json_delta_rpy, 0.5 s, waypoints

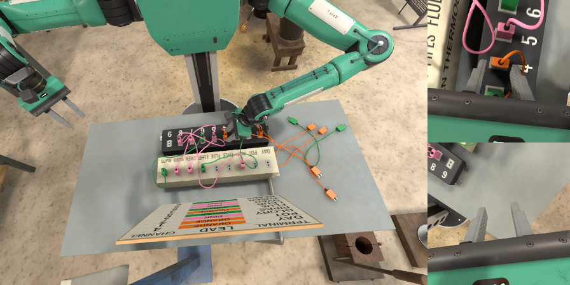R 435 -405 324, 18 19 -97, 69 -72 -1, 38. L 423 87 75, -1 -51 -86, -100 1 0, 38. Camera 818 36 818, -44 -2 -90, 9 99 -7

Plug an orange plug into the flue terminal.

{"right": {"position": {"x": -0.5, "y": 0.5, "z": 0.4}}, "left": {"position": {"x": 7.1, "y": 86.5, "z": 80.4}, "rotation": {"roll": 18.0, "pitch": -0.5, "yaw": 6.0}}}
